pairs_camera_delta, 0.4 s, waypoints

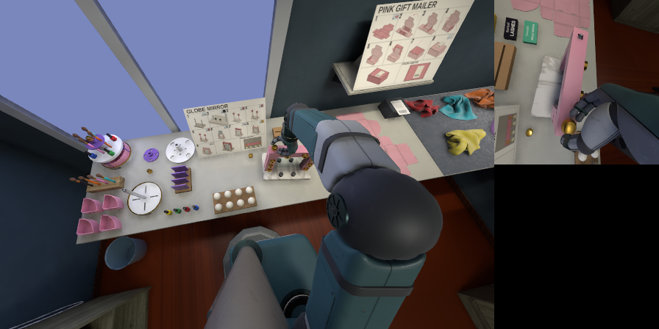R 129 -77 714, -51 3 86, 68 62 39, 33, tips 15 23 124, 23 71 125, 7 71 125. Base. Head 80 67. Camera 913, 0 -39 -92

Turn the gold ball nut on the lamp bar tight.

position x=+0 y=-5 z=+2 rotation rx=+0.4 ry=-20.4 rz=-47.8 thumb thumb_x=+0 thumb_y=+0 thumb_z=+0 index index_x=+0 index_y=+0 index_z=+0 middle middle_x=+0 middle_y=+0 middle_z=+0 | base forward=+0 left=+0 turn_left=+0.0 | head pan=-0.1 tilt=+0.0
